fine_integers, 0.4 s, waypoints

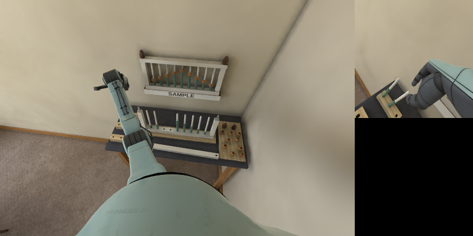R 839 221 1036, 6 0 -100, 100 5 6, 15, tips 19 32 149, 21 80 150, 8 52 89, -13 49 79. Base. Head -9 53. Camera 103 -12 1687, 60 -10 -79, -16 -99 0
83877,22054,103626,21363,22465,680,1498,1925,3220,14871,2052,8010,15038,781,5245,8944,-1339,4863,7931,0,0,0,-1602,9181

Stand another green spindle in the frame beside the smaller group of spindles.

83917,22062,101701,21357,22461,702,864,1927,3765,14871,2054,7358,15043,795,5256,8906,-1340,4895,7874,-7,0,3,-1587,9182
